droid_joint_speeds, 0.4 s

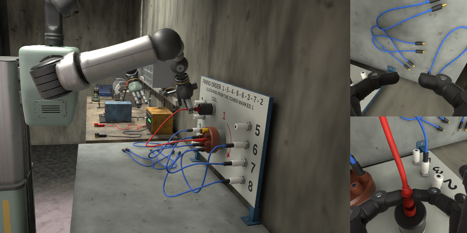R joints 111 14 -98 91 -65 3 84, 609 66 320, 35 29 -89, 0 95 31, 8, tips 0 -15 127, 23 78 145, 0 10 130, -23 78 145. L joints 90 90 -79 112 -81 18 27, 443 427 254, 20 -34 -92, 1 94 -35, 24, tips 0 22 129, 23 -102 129, 0 -20 130, -23 -101 131. Torso joints 820. Base. Camera 175 -1183 602, 28 93 -23, 96 -27 6

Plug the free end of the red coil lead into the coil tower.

[-0.01, -0.02, -0.01, -0.08, 0.01, 0.02, -0.05, 1.00, 0.000, 0.003, -0.003, 0.000, 0.000, 0.000, 0.000, -0.005, -0.005, 0.000, 0.000, 0.000, 0.00, -0.01, 0.00, -0.01, 0.00, 0.00, 0.00, 0.81, 0.000, 0.000, 0.000, 0.000, 0.000, 0.000, 0.000, 0.000, 0.000, 0.000, 0.000, 0.000, 0.000, 0.000, 0.000, 0.000]
